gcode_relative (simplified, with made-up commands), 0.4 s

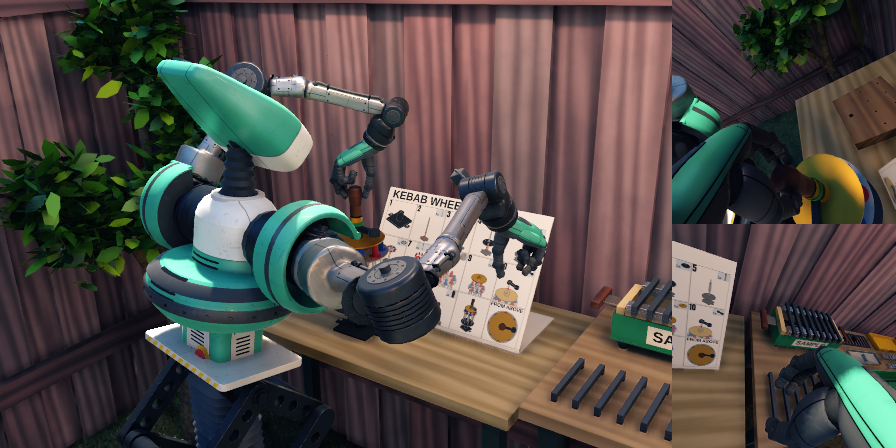R 391 -393 302, 5 16 -99, 94 -34 -1, 34, tips 15 22 124, 24 71 126, 6 71 126, -10 40 66, -22 39 59. L 407 52 355, 0 0 -100, 46 -89 0, 31, tips 16 -24 124, 23 -71 125, 6 -69 125, -10 -40 66, -22 -39 60. Base. Camera -680 -1113 888, 62 70 -36, 74 -67 -5

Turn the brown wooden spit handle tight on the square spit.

T1 G91 G1 X0.0 Y0.0 Z0.0 A0.0 B0.0 C0.0 S33.6
T2 G91 G1 X0.0 Y-0.3 Z-0.3 A0.0 B0.1 C-28.7 S28.5
T2 M100 (thumb) -0.9 2.4 0.1
T2 M100 (index) 0.0 5.4 1.1
T2 M100 (middle) -0.1 0.1 0.4
